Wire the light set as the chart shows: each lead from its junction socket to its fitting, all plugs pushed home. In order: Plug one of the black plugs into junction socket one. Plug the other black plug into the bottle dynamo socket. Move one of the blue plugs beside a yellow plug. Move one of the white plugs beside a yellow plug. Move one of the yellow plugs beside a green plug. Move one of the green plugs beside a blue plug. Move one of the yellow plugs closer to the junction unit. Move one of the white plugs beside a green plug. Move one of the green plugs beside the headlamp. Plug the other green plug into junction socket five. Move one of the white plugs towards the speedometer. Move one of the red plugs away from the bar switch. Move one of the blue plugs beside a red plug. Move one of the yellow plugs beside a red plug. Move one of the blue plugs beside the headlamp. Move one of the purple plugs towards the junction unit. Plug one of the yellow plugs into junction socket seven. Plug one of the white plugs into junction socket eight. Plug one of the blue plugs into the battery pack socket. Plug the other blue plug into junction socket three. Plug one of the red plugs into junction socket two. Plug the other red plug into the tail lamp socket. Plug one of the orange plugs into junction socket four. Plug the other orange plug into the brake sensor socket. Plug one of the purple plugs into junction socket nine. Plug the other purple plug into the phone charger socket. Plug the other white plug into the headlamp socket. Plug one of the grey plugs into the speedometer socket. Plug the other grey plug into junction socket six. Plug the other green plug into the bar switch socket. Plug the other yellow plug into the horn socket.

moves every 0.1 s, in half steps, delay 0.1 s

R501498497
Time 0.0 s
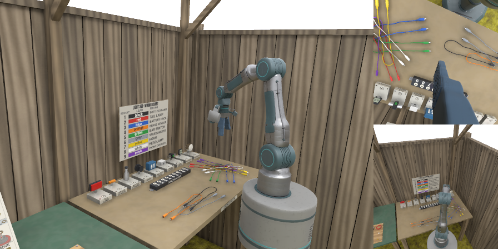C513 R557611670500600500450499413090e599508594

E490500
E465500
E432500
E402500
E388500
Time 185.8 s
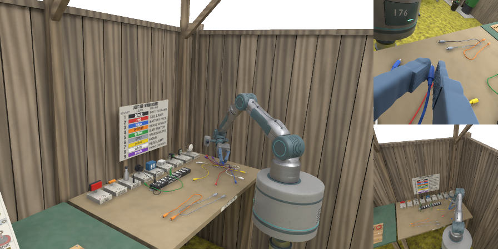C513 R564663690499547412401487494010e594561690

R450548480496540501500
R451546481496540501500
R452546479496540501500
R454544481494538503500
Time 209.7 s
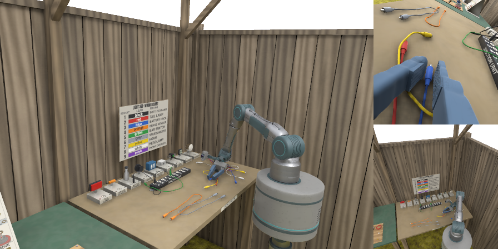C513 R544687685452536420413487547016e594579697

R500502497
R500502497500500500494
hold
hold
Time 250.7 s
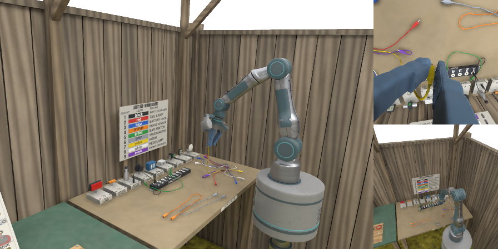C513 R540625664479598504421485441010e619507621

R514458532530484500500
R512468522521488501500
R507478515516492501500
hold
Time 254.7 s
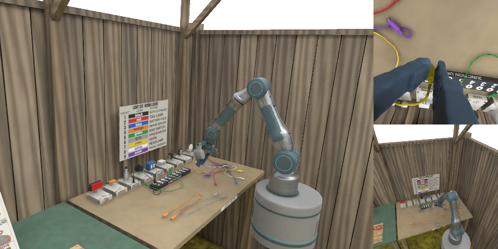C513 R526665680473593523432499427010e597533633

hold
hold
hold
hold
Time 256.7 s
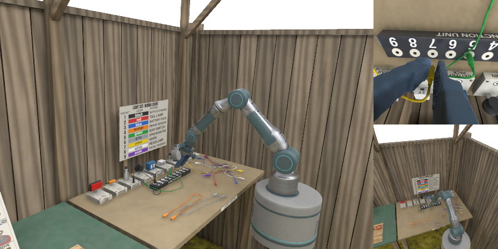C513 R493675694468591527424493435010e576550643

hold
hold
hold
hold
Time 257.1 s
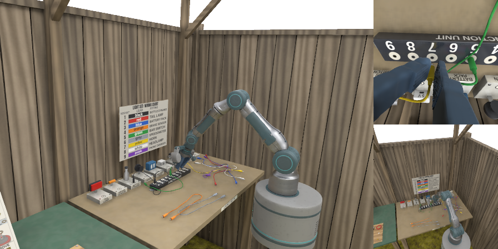C513 R493677694467590528424492435010e574552644

hold
hold
hold
hold
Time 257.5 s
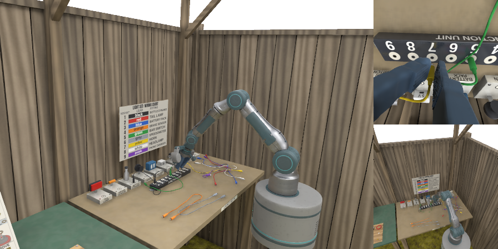C513 R493677694467590528424492435010e574552644

hold
hold
hold
hold
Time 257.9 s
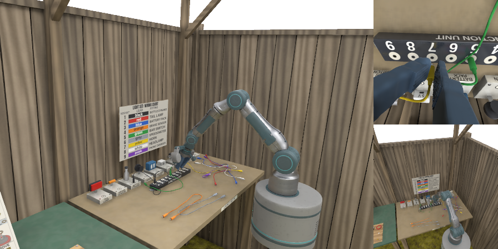C513 R493677694467590528424492435010e574552644

R503500500
R503506500499502499500
R503510500
R501510499
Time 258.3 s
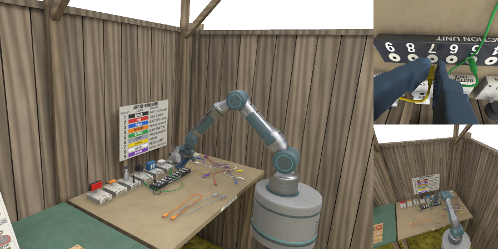C513 R493678694468591527424492436010e574552644

R503508500
R503508500
R501508498497500500500
R501508499496500499500
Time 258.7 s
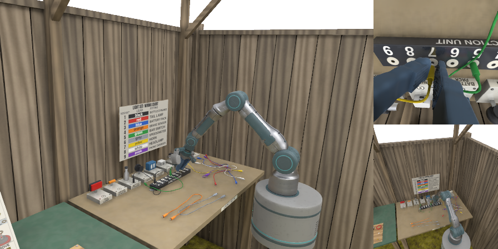C513 R493680694468591527424492436010e573554644

R501508499497500497500
R503508500496500496500
R504512498494498495500
R505514497494498495500
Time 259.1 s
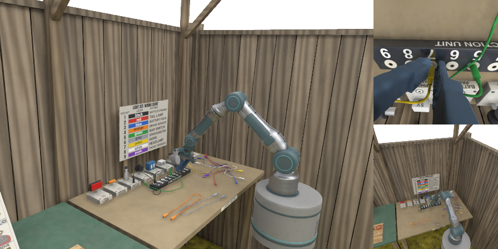C513 R493682694470592524424492436010e572555645

R505516497496500496500
R507520495
R508524497
R508528497
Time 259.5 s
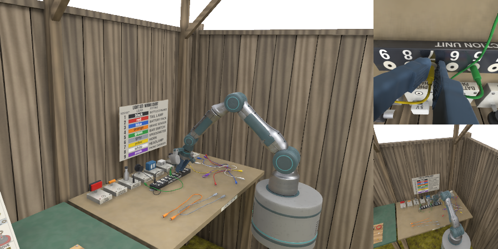C513 R493682694470593523424491436010e571556646

R510532495
R508536494
R508538494
R510542492
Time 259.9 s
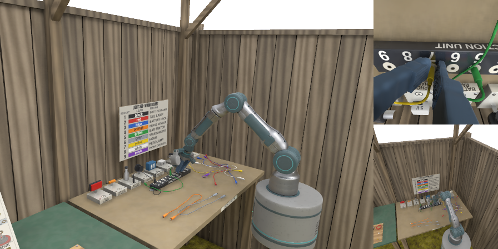C513 R493683694470592524424491436010e571556646

R500498500500500500500
hold
hold
hold
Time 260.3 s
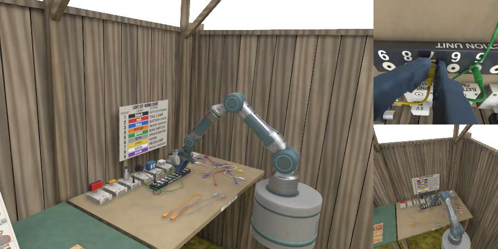C513 R493684695470592524424492436010e571556646

hold
hold
R503496497500500500520
hold
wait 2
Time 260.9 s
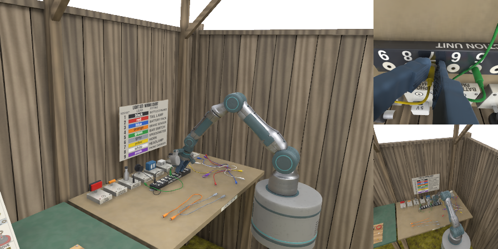C513 R493683695470592524424492436013e571556646

hold
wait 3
R503494497
R507488490
R511480485
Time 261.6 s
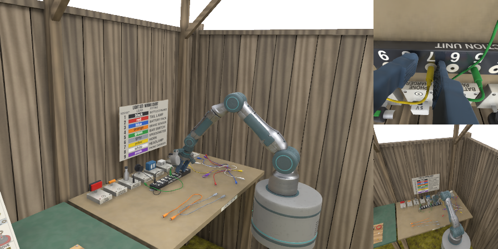C513 R493683694470592524424492436030e571556646

R511478485
R508482488
hold
R503496497
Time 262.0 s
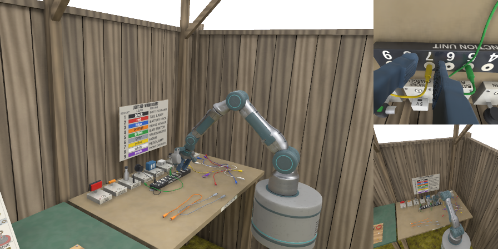C513 R494679692470592524424492436030e573553644

hold
hold
R503496500495500490490
R503496500493498481500
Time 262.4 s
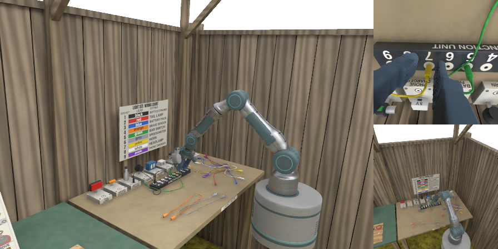C513 R495679691471593523424492436030e574552644

R500498503493498478500
R498504506495500482500
R495510512496500489500
R492514512
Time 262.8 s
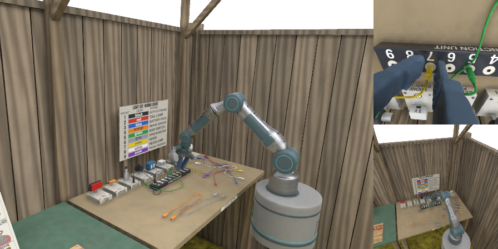C513 R494680692484597519424500435020e570556645

R494512510
R495506506
R497502503
hold
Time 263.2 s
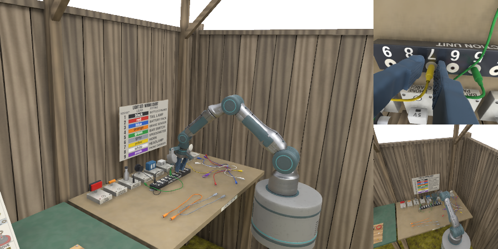C513 R492682694485597518424500435020e568560647

R503498500
R503496500500500500480
hold
hold
hold
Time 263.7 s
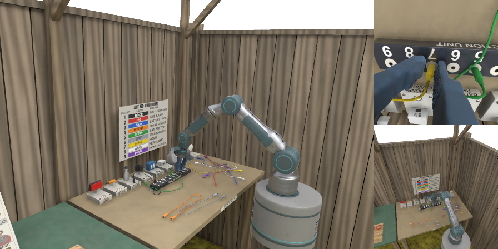C513 R492682695485597518424500435011e568560647

hold
hold
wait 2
R503496500499500504500
R504492498498502514500
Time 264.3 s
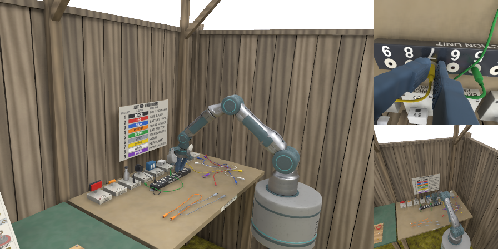C513 R492683694484597518424500435010e568560647

R506490500497502519500
hold
R506492500500500503500
R504496498
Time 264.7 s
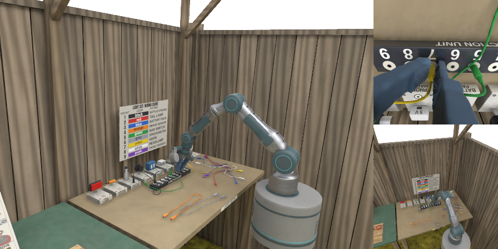C513 R492682695475596516424491436010e571557648

R504502498
R506506497
R506512497
R507516498
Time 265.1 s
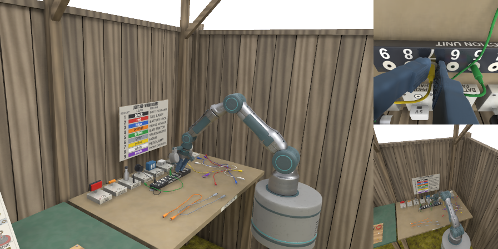C513 R492682695475595517424491436010e571557648

R507522498
R508526497
R508532497
R510536495
